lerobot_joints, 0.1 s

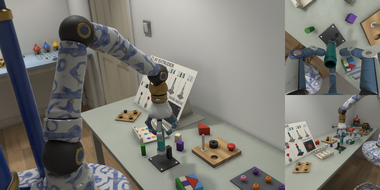R joints -71 23 -35 114 15 49 70, 361 258 923, -1 -4 -100, 73 -68 2, 41, tips 0 -28 132, 25 14 133, -24 15 132. Torso joints 510. Base. Camera 271 -634 1494, 3 92 -40, 99 -8 -9
{"j1.pos": -70.6, "j2.pos": 23.3, "j3.pos": -34.8, "j4.pos": 114.4, "j5.pos": 15.3, "j6.pos": 49.4, "j7.pos": 70.3, "grip.pos": 29, "thumb_x.pos": 0.0, "thumb_y.pos": -28.4, "thumb_z.pos": 132.3, "index_x.pos": 24.6, "index_y.pos": 13.9, "index_z.pos": 132.8, "middle_x.pos": -24.5, "middle_y.pos": 14.5, "middle_z.pos": 132.2, "t1.pos": 510.1, "forward.pos": 0.0, "left.pos": 0.0, "turn_left.pos": 0.0}

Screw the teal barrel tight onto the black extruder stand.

{"j1.pos": -65.9, "j2.pos": 22.1, "j3.pos": -28.2, "j4.pos": 114.5, "j5.pos": 10.9, "j6.pos": 48.2, "j7.pos": 47.2, "grip.pos": 29, "thumb_x.pos": 0.0, "thumb_y.pos": -28.3, "thumb_z.pos": 132.3, "index_x.pos": 23.9, "index_y.pos": 14.5, "index_z.pos": 132.7, "middle_x.pos": -24.3, "middle_y.pos": 14.5, "middle_z.pos": 132.2, "t1.pos": 510.0, "forward.pos": -0.1, "left.pos": 0.1, "turn_left.pos": 0.0}
